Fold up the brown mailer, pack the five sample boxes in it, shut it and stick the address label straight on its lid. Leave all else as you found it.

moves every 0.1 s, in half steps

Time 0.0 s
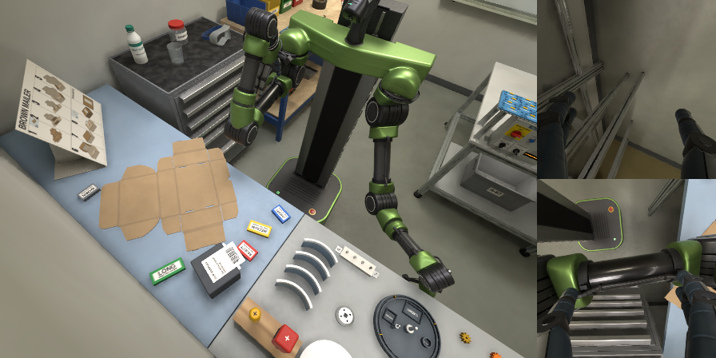C556 R509642461500600500447500415126t500425646i512574647m488574647e485667421 L663755286511588453555533576126t500575645i512426647m488426647e635724381

R499500504 L500498502
L507502520488502507500
L519508548469504519500
L526510580454504530500
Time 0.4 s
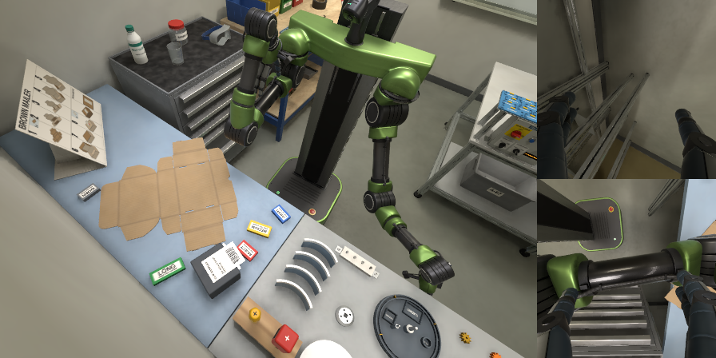C556 R509642461500600501447500415126t500425646i512574647m488574647e485667421 L665756290505583445554544572126t500575645i512426647m488426647e636728386

L522502602448504535500
L517498613452500538500
L517498615457498539500
L513498592467496533500
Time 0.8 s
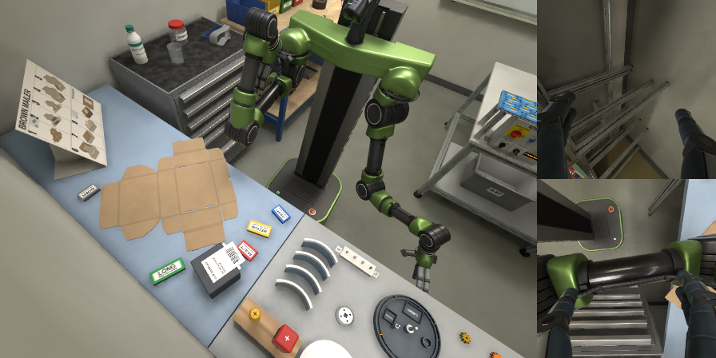C556 R509642461500600500447500415126t500425646i512574647m488574647e485667421 L668756308489565425541572556126t500575645i512426647m488426647e638741410

L507498555
hold
hold
hold
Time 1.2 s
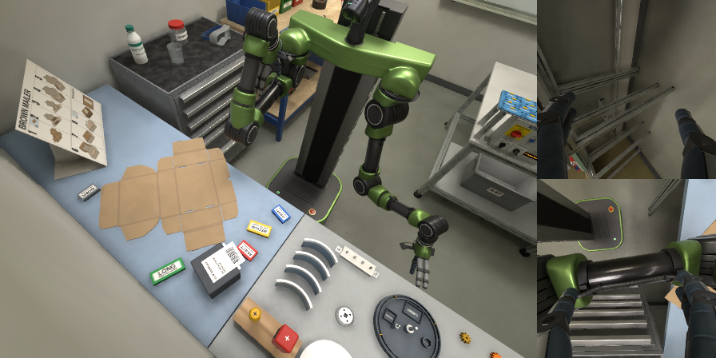C556 R509642461500600500447500415126t500425646i512574647m488574647e485667421 L669756312486560421536577552126t500575645i512426647m488426647e637744419

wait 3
L499496504
hold
hold
L501496502
hold
hold
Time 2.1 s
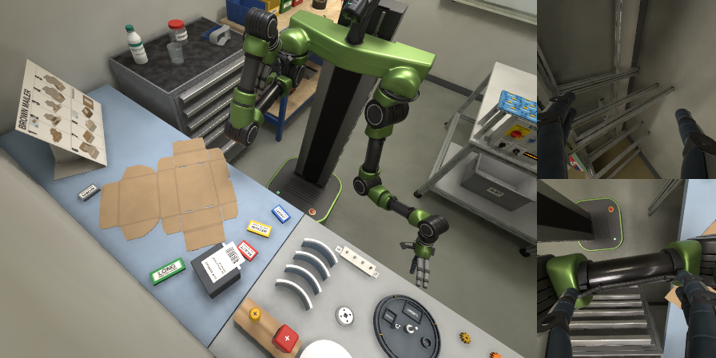C556 R509642461500600500447500415126t500425646i512574647m488574647e485667421 L669756313486560421536577552126t500575645i512426647m488426647e637744419

L500498502
hold
R500496502 L500494502
R500488502e500492500 L500488502e500490500
R500480502e500482500 L500478502e500480500
R499472504e500474500 L500470502e500470502
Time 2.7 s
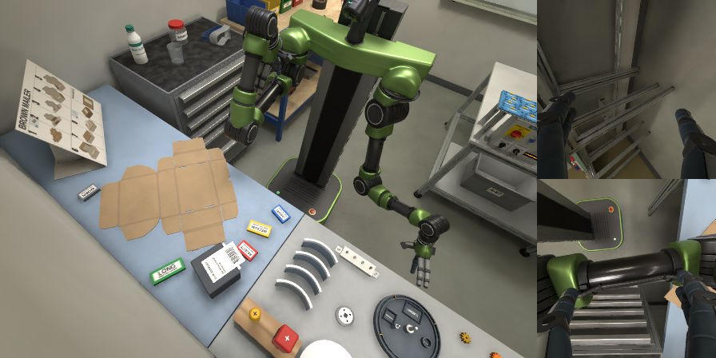C556 R509640461500600500447500415126t500425646i512574647m488574647e485665421 L669754313486560421536577552126t500575645i512426647m488426647e637743418

R499466504e500468502 L500462502e500464502
R499456504e500460500 L500454502e500456500
R499448504e500450500 L500446502e500450500
R501440504e500442500 L500440502e500446498
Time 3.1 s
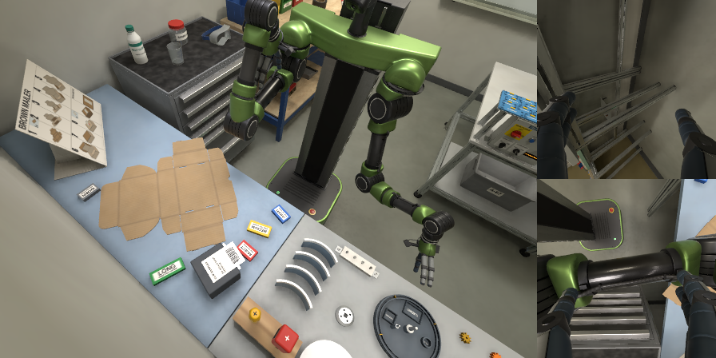C556 R509633461500600500447500415126t500425646i512574647m488574647e485658421 L669747313486560421536577552126t500575645i512426647m488426647e637736418

R501434504e500436500 L500432502e501444496
R500436502e500438500 L500434502e501444496
R500440502e500442500 L500436502e501444496
R500444502e500448500 L500442502e500446500
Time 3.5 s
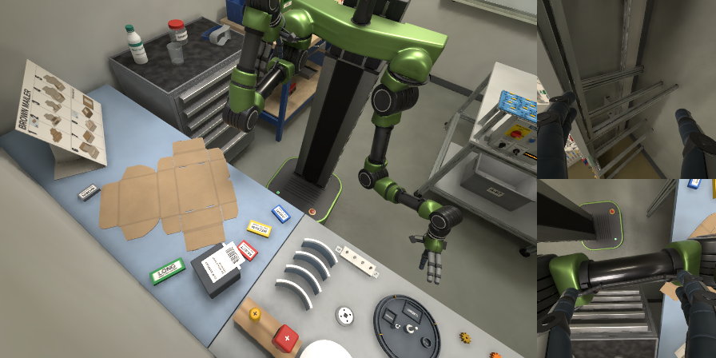C556 R509623461500600500447500415126t500425646i512574647m488574647e485648421 L669737313486560421536577552126t500575645i512426647m488426647e637727418

R499446504e500448500 L500444502e500446500
R499446504e500448502 L500444502e500446500
R499446504e500448502 L500444502e500446500
R499448504e500450502 L500446502e500446500
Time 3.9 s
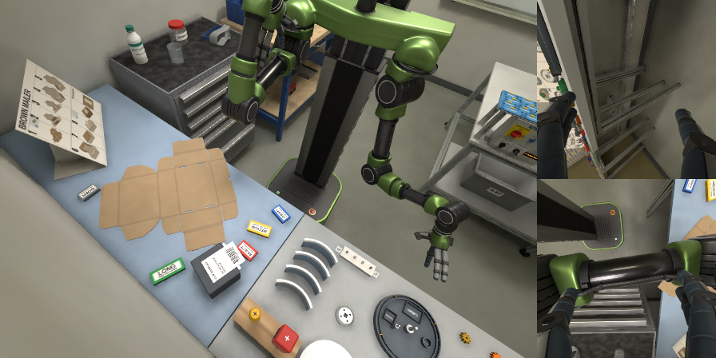C556 R509614461500600500447500415126t500425646i512574647m488574647e485638421 L669727313486560421536577552126t500575645i512426647m488426647e637718418

R499446504e500448500 L500444502e500446500
R499448504e500450500 L500446502e500446500
R499444504e500448500 L500442502e500446500
R499446504e500448500 L500444502e500446500
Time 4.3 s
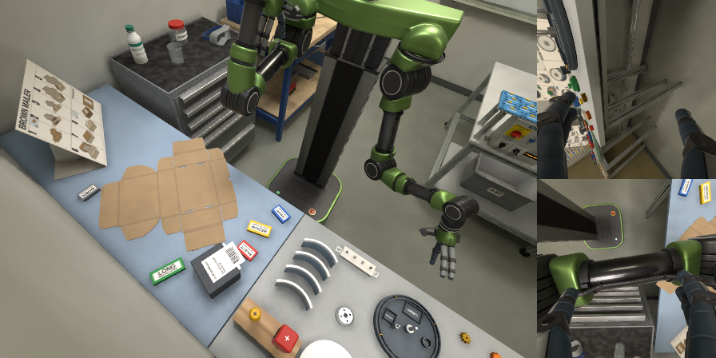C556 R509606461500600500447500415126t500425646i512574647m488574647e485629421 L669719313486560421536577552126t500575645i512426647m488426647e637708418

R499444504e500446500 L500442502e500446500
R499446504e500448500 L500444502e500446500
R500446502e500450500 L500444502e500446500
R500448502e500450500 L500446502e500446500
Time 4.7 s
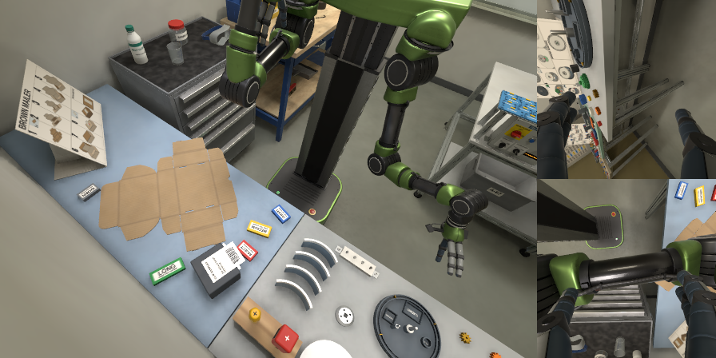C556 R509596461500600500447500415126t500425646i512574647m488574647e485620421 L669710312486560421536577552126t500575645i512426647m488426647e637699418

R499446504e500448500 L501444502e500446500
R501446504e500448500 L501444504e500446500
R501446504e500448500 L499444504e500446500
R499444504e500448500 L499442504e500446500
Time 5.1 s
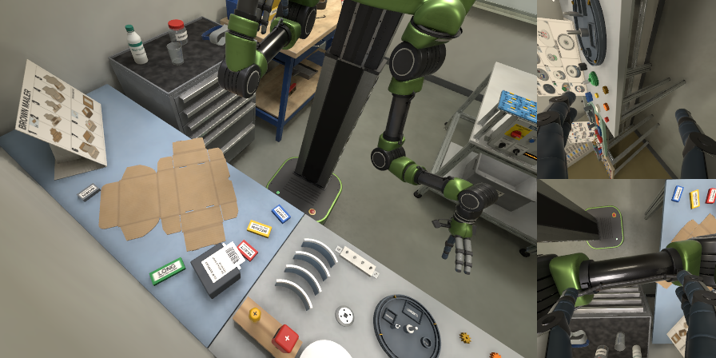C556 R509586461500600500447500415126t500425646i512574647m488574647e485611421 L669700313486560421536577552126t500575645i512426647m488426647e637690418

R499446504e500450500 L500444502e500446500
R499444504e500448500 L500442502e500446498
R499448504e500450500 L500446502e500446500
R499446504e500450500 L500444502e500446500
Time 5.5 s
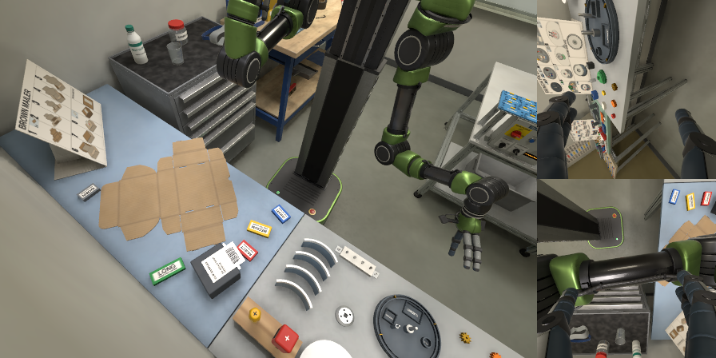C556 R509577461500600500447500415126t500425646i512574647m488574647e485602421 L669691313486560421536577552126t500575645i512426647m488426647e637681418

R499446504e500450500 L500444502e500446500
R499446504e500448500 L500444502e500446500
R499446504e500450500 L500444502e500446500
R499446504e500448500 L500444502e500446500
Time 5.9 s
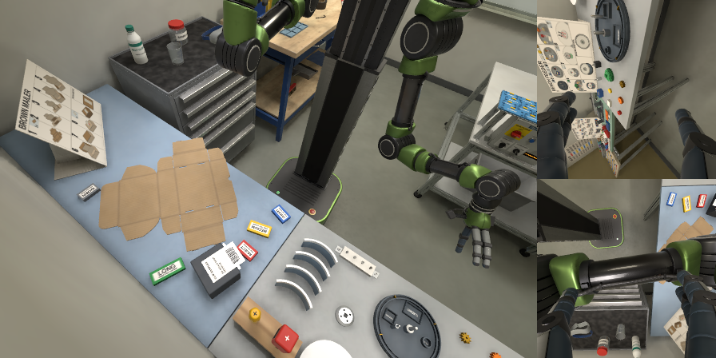C556 R509568461500600500447500415126t500425646i512574647m488574647e485593421 L669682312486560421536577552126t500575645i512426647m488426647e637672418

R499444504e500448500 L499442504e500446500
R499446504e500448500 L499444504e500446500
R499446504e500450500 L499446504e500446500
R501446504e500448500 L500444502e500446500
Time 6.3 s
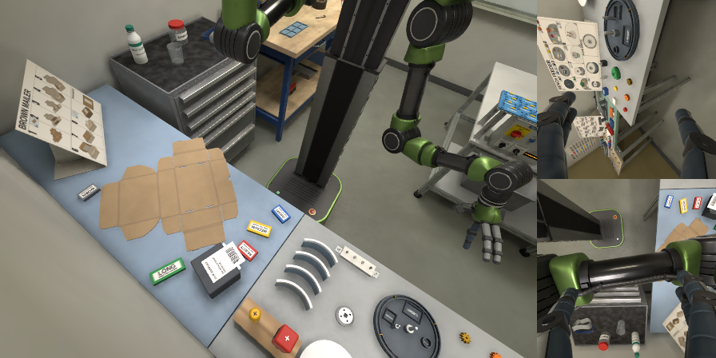C556 R509559461500600500447500415126t500425646i512574647m488574647e485584421 L669673313486560421536577552126t500575645i512426647m488426647e637663418

R501446504e500448500 L500444502e500446500
R499446504e500450500 L500444502e500446500
R499450504e500454502 L500448502e500446502
R499456504e500460502 L499454504e497446503
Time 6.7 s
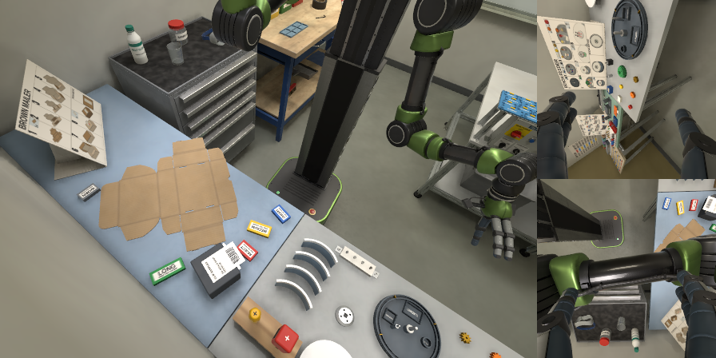C556 R509550461500600500447500415126t500425646i512574647m488574647e485575421 L669664312486560421536577552126t500575645i512426647m488426647e637654418

R499466504e500468502 L499462504e497454503
R499474504 L501472504e500468502
R499482504 L501482502e500482500
L500488502
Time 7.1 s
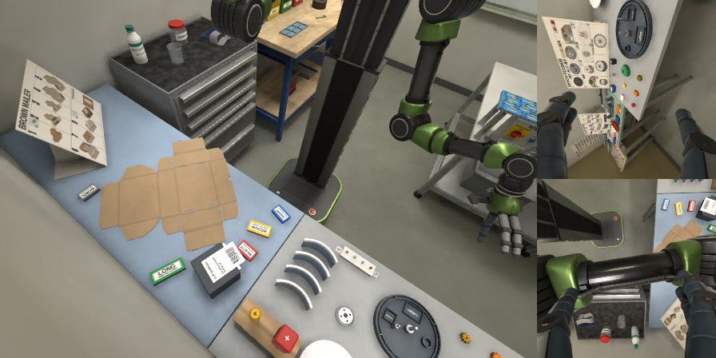C556 R509545461500600500447500415126t500425646i512574647m488574647e485570421 L669659313486560421536577552126t500575645i512426647m488426647e637648419

hold
hold
hold
B500499500
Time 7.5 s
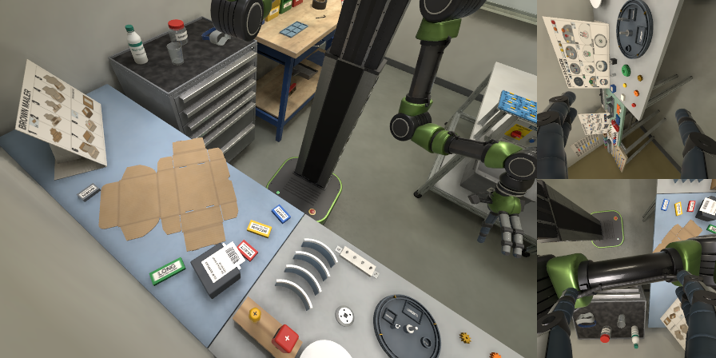C556 R509545461500600500447500415126t500425646i512574647m488574647e485570421 L669658312486560421536577552126t500575645i512426647m488426647e637647419

B502493499
B506482497
L495496505 B510469495
B512457493
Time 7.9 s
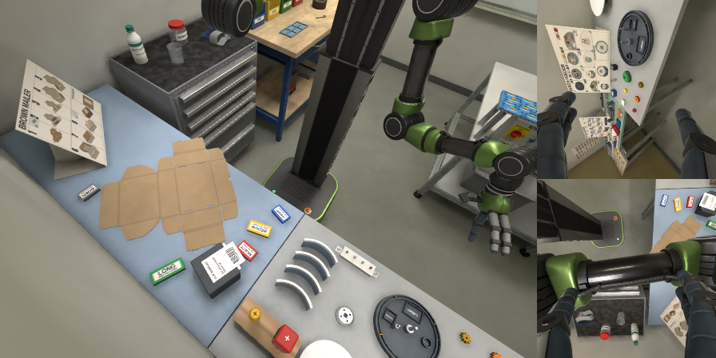C556 R501544464499600501446500416126t500425646i512574647m488574647e477570425 L659659314485560421536577552126t500575645i512426647m488426647e629647420

B515448491
B517442490
B518439490
B518438490
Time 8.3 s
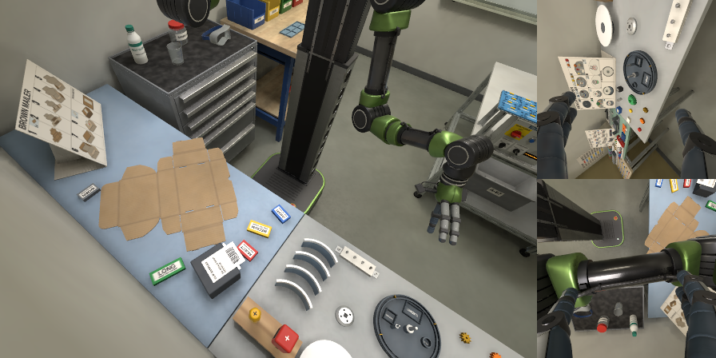C556 R472545475500600500443500418126t500425646i512574647m488574647e451570435 L626658320483560422538577551126t500575645i512426647m488426647e603647426

B517441490
B516445490
B514452491
B511461493
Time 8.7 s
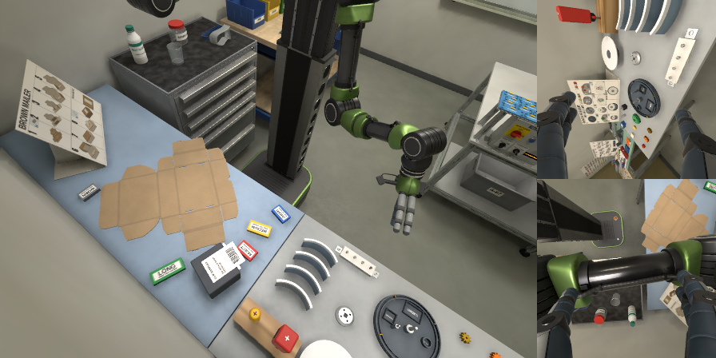C556 R450545484500600500441500419126t500425646i512574647m488574647e427569445 L599658325481560422540577550126t500575645i512426647m488426647e578647433

B508473496
B504486498
hold
hold
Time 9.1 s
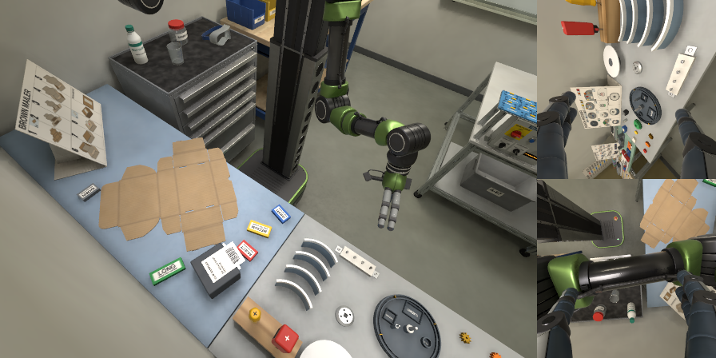C556 R444545487500600500441500419126t500425646i512574647m488574647e419569448 L593658327481560422540577550126t500575645i512426647m488426647e570647435

hold
hold
hold
hold
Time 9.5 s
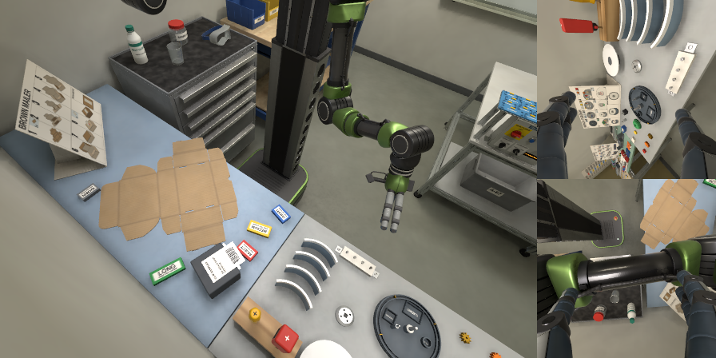C556 R445545486500600500441500419126t500425646i512574647m488574647e419570449 L594659326481560422540577550126t500575645i512426647m488426647e570647435

hold
hold
hold
hold
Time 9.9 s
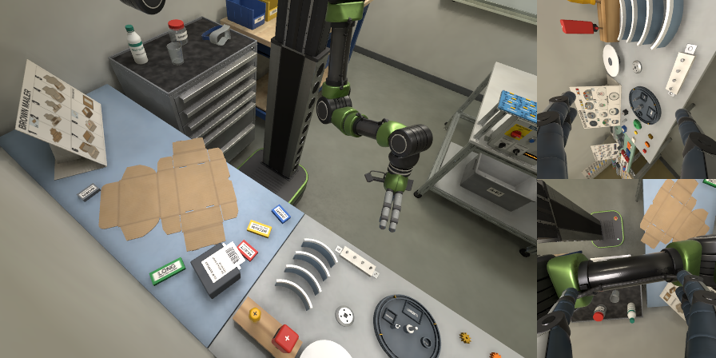C556 R445545486500600500441500419126t500425646i512574647m488574647e419569449 L594659327481560422540577550126t500575645i512426647m488426647e570647435

hold
hold
hold
R493506502517500488500t500508500i500492500m500492500 L450504504500504502500
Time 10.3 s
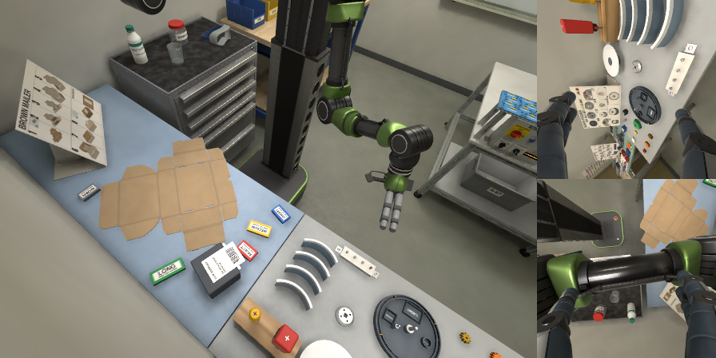C556 R445545486500600500441500419126t500425646i512574647m488574647e419570449 L594658327481560422540577550126t500575645i512426647m488426647e570647435

R494514499536500478500t500512500i500488500m500488500 L400514504499510504500
R489520493551502467500t500511500i500489500m500489500 L361520505501512506500
R484524488556502464500t500510499i500490499m500490499 L348522506501514506500
R483526486560502463500t500511500i500489500m500489500 L346522507500514508500
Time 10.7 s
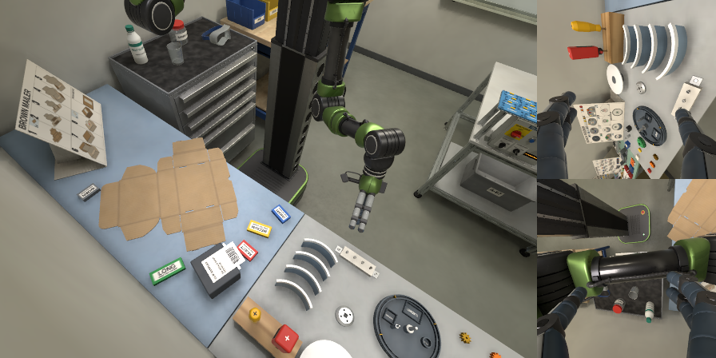C556 R444548485518594529443534425103t500439646i512559647m488559647e420584451 L571662327474560424541578547126t500575645i512426647m488426647e565649439

R483528486560500463500t500511500i500489500m500489500 L346522507500516508500
R485530484563500462500t500512500i500488500m500488500 L348522508500516508500
R484530482565500460500t500511500i500489500m500489500 L348522506500514508500
R483532477568500459500t500511500i500489500m500489500 L348522506500514508500
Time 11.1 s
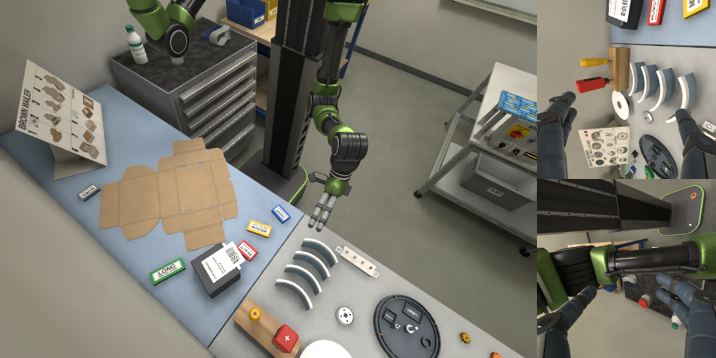C556 R442552483535575557453566441079t500451646i512547647m488547647e426605459 L548666328466558426541580544126t500575645i512426647m488426647e560650442

R480534474570500457500t500511500i500488500m500488500 L348522506500514508500
R476538471575498457500t500512500i500488500m500488500 L348522506500516508500
R475540469577498455500t500512500i500488500m500488500 L348522506500516508500
R471544466579496454500t500512500i500488500m500488500 L348522506500516508500
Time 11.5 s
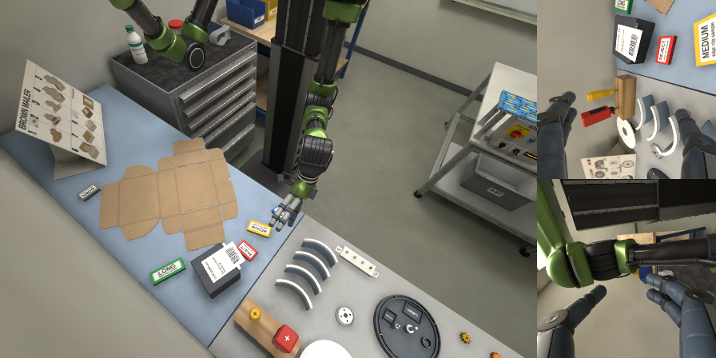C556 R438558478550527582478596482049t500466646i512532647m488532647e434625471 L519670328457557430541582541126t500575645i512426647m488426647e556649441

R470548462582496450500t500504499i500497499m500497499 L348522506500514508500
R467552457587496449500t500514496i500489497m500489497 L348522506500514508500
R462556452589494448500t500503499i500498499m500498499 L348522506500514508500
R458562444592494444500t500512497i500491498m500491498 L348520506500516508500
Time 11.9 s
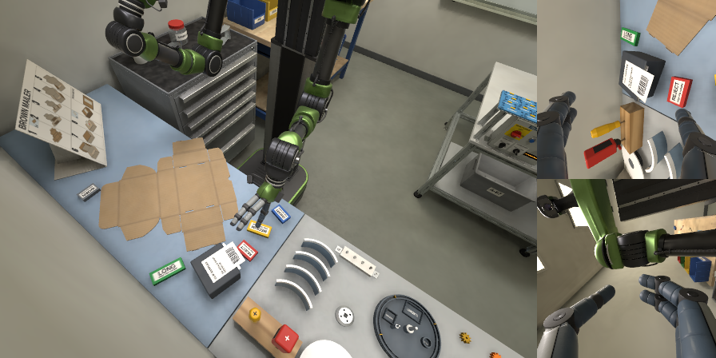C556 R432565470547469583507595531031t500476644i512525645m488525645e447641489 L493674329449555434540583538126t500575645i512426647m488426647e550648437

R452568437592492442500t500498502i500500502m500500502 L348522506501516506500
R446574427595492441500t500504500i500497500m500497500 L348522506501516506500
R440578417596490437500t500495502i500503501m500503501 L349522504501514506500
R434584408598488436500 L349522504500514508500
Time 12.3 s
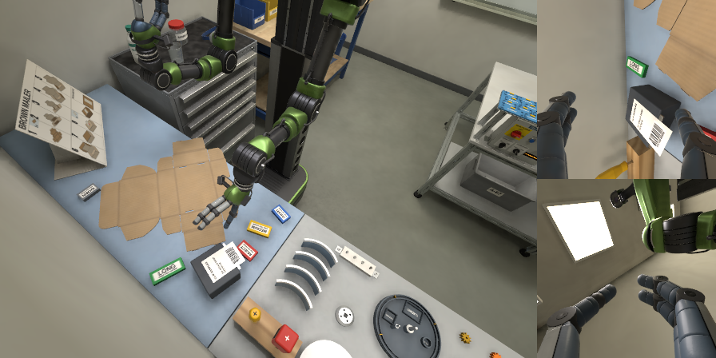C556 R422576456522418552533557576029t500477645i512523646m488523646e460649509 L467678330442553439541585535126t500575645i512426647m488426647e541645431

R428588398597488433500i500502501m500502501 L349520504500514508500
R419592385597488431500 L349520504500514508500
R413594376596488427500 L349520504500514508500
R409594368595488424500 L349522504501516506500
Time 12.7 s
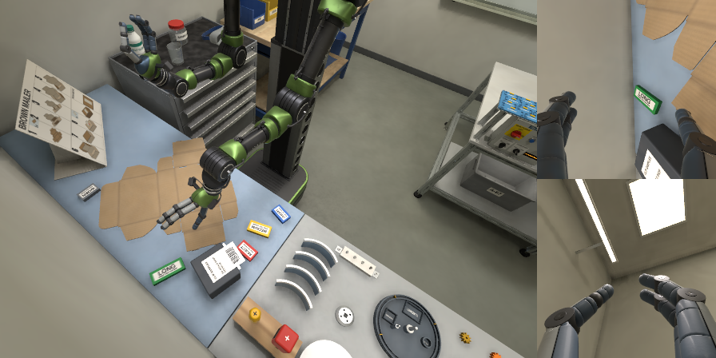C556 R406591435482402500537493593033t500474645i512525647m488525647e469651523 L441682331435550443539586531126t500575645i512426647m488426647e529638424

R411592367590488425500 L357520504501514506500
R419582383578492433500 L400514504499510504500
R431570403568496441500 L450506502
R444560418560496447500 L487500501
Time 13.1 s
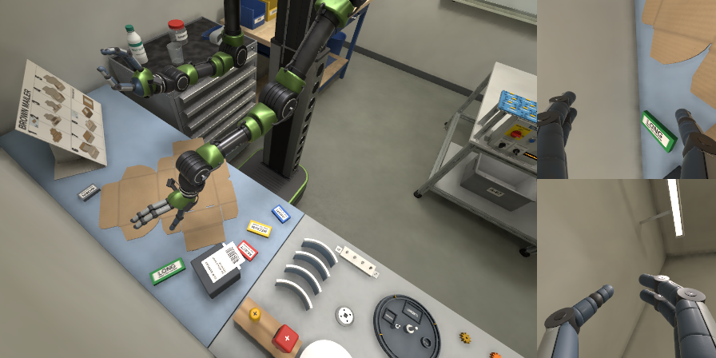C556 R392607415448425458520442579033t500474645i512525647m488525647e470651525 L425685331431549447539587529126t500575645i512426647m488426647e517629417

R452566420566496442500
R452580418572498435500
R457602430579502429500
R467618449582504427500
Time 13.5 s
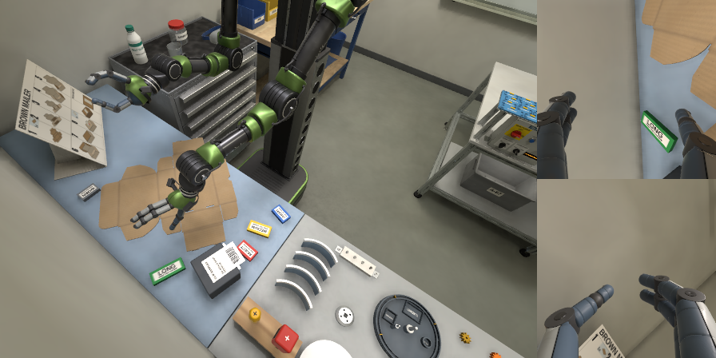C556 R383622401429471436492413549033t500474645i512525647m488525647e465651517 L425685331430549447539587529126t500575645i512426647m488426647e517629417

R483632475581506429500
R500638500580508433500
R515642522577510439500
R525640539573512444500
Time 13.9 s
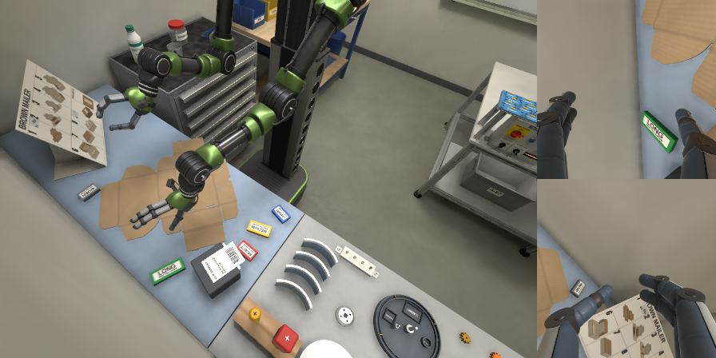C556 R383647401426528439459409509033t500474645i512525647m488525647e459649506 L425685331431549447539587529126t500575645i512426647m488426647e517629417

R531636551568512451500
R535630558562512456500
R538624563555512462500
R539618567547512466500
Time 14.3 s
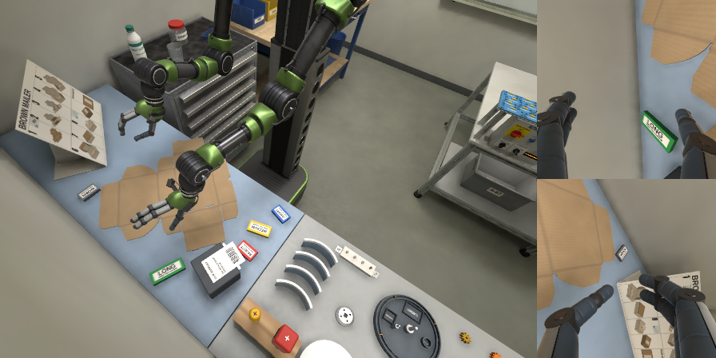C556 R388668409433560457439422486033t500474645i512525647m488525647e456647502 L425685331431549447539587529126t500575645i512426647m488426647e517629417

R541612570540512473500
R540610572532512477500
R541608570525512483500
R539604569517514490500
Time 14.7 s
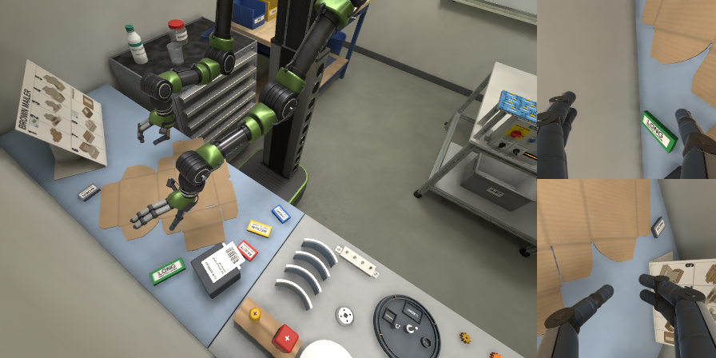C556 R395689423440577477427436476033t500474645i512525647m488525647e458648504 L425685331430549447539587529126t500575645i512426647m488426647e517629417

R531578551510510494500
hold
R507514512
hold
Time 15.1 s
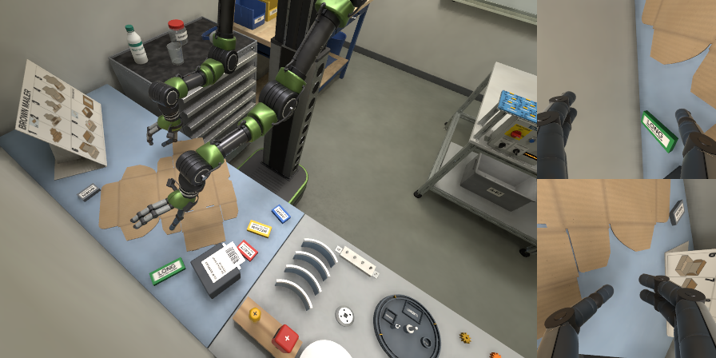C556 R398697428441579482425438476033t500474645i512525647m488525647e461649509 L425685331430549447539587529126t500575645i512426647m488426647e517629417

hold
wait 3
R502496500
hold
L504498501
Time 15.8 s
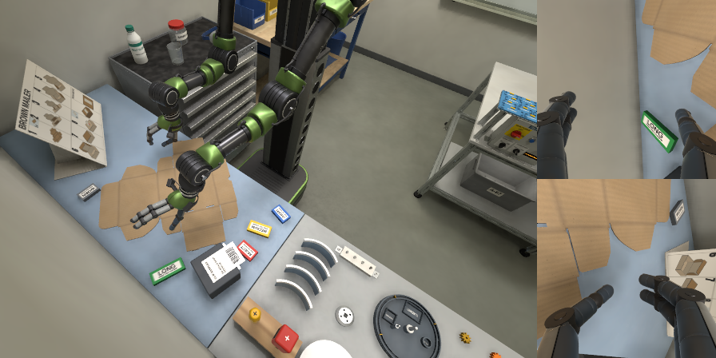C556 R398697428441579482425438476033t500474645i512525647m488525647e461649509 L425685331430549447539587529126t500575645i512426647m488426647e517629417

R501498502
hold
L501498502
hold
R504512499 L503512503
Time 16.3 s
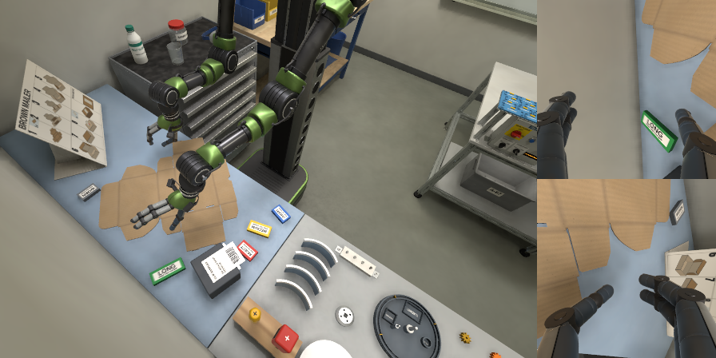C556 R398697428441579482425438476033t500474645i512525647m488525647e461649509 L425685331430549447539587529126t500575645i512426647m488426647e517629417

R507542496 L508542500501500502500
R510566494498500500500 L513566499
R507564496 L511566498
R505548497 L506550499500498500500
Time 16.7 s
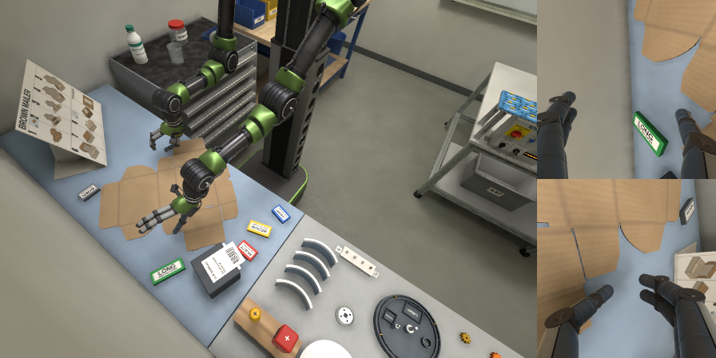C556 R399706427441579482425438477033t500474645i512525647m488525647e461649509 L426693331430548447538588530126t500575645i512426647m488426647e516627415

R504536501 L503538503
R503528503 L503528503
R503518503
hold
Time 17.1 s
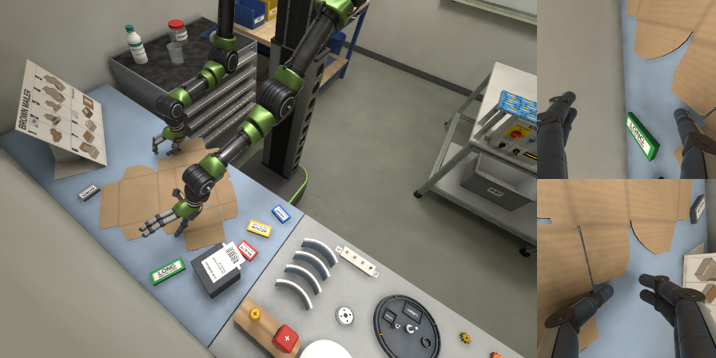C556 R400711427441579481425438477032t500475645i512525647m488525647e461649509 L426699331431548447538588530126t500573646i512426647m488426647e514625413

L503506503
R500502500 Lt500504498
Rt500498501 L501504502t500505498
Rt500497501 Lt500506498
R506500501 L507502504t500507497
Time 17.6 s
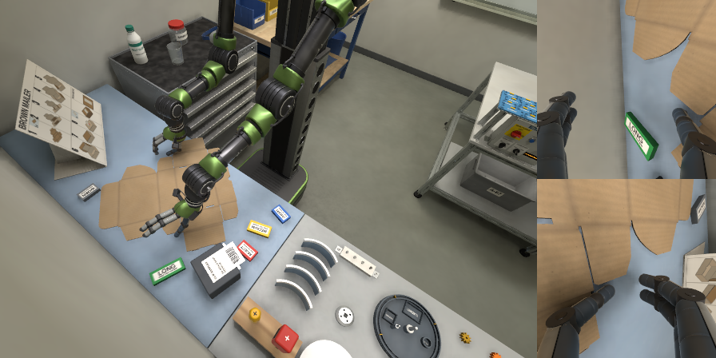C556 R400711427441579481425438477031t500476645i512525647m488525647e461649508 L426699331431549447538587530126t500572647i512426647m488426647e514624413

R514498503t500496501 L517502506
R513498507500494500500 L532502514t500507497
R507498512500488500500t500495501 L545502526500496500500t500508497
R501498515500484500500 L555502536500494500500t500508496
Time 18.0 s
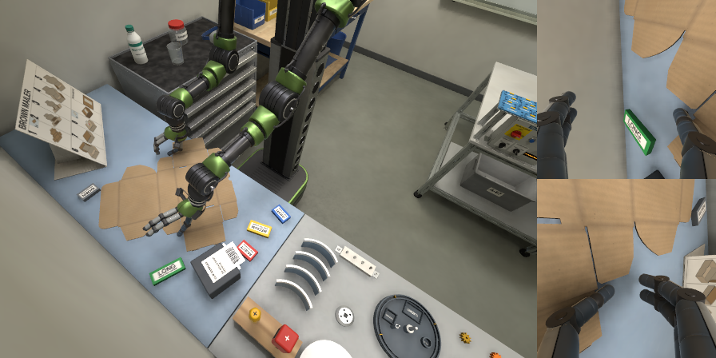C556 R401711427442579480425438475032t500475645i512525647m488525647e462650510 L430699332431549446538587530126t500573647i512426647m488426647e518629417

R498498516500484500500 L558502541500492500500t500508496
R496500516500482500500t500496501 L557502543500492500500t500508496
R497500514500482500500 L556502541500492500500
R495502511500482500500 L556504541500492500500t500507497
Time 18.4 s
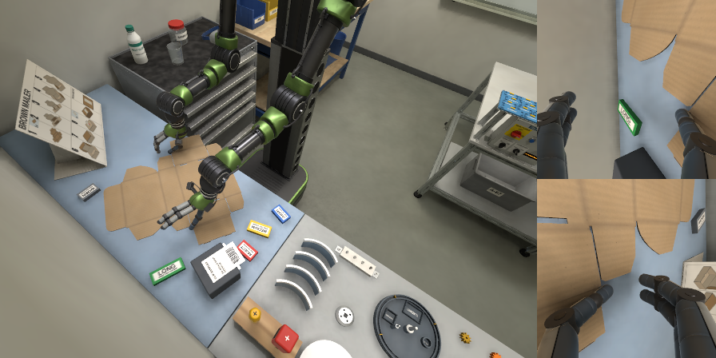C556 R401710429445579474428439467034t500474646i512525647m488525647e463650513 L439698338433548443537588532126t500575645i512426647m488426647e527639426

R497502512502482500500 L555506542500492500500
R499502512502482500500 L555506542500494500500
R499502512501482502500 L555506544500494500500
R500502510500482502500 L555504544500492500500
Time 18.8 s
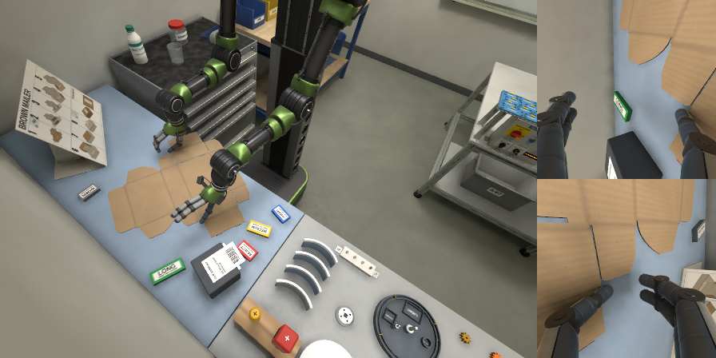C556 R400711431447579468432439460033t500474646i512525647m488525647e463650514 L447698344436548441535588533126t500575646i512426647m488426647e535644434

R500502508500482500500 L555504544500492500500
R500502508500482500500 L555504544500492500500
R501502506500482500500 L553504546500492500500
R502502507500482500500 L553506546500492500500
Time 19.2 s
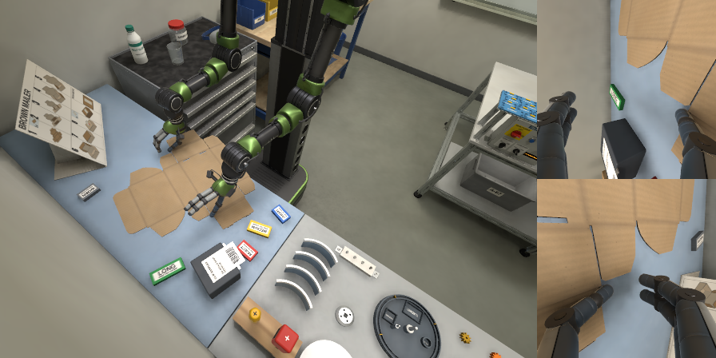C556 R400711431451579463437438453033t500474646i512525647m488525647e464651516 L456698351438548438533588534126t500575646i512426647m488426647e543648443

R503502505502482500500 L553506546500492500500
R503502505502482500500 L553506546500494498500
R503502503502482500500 L553504546502494499500
R503502503500482500500 L552504548502492500500
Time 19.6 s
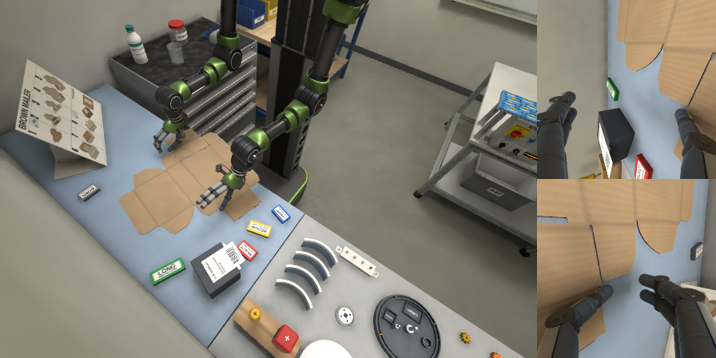C556 R401711431455579458442438447033t500474646i512525647m488525647e464651516 L464698358441548435532588536126t500575646i512426647m488426647e550650451

R506500501500480500500 L552504548500492500500t500508496
R506500499500480500500 L550504547500492500500
R508500500500482500500 L550504547500492500500
R506502499500486500500 L538506536
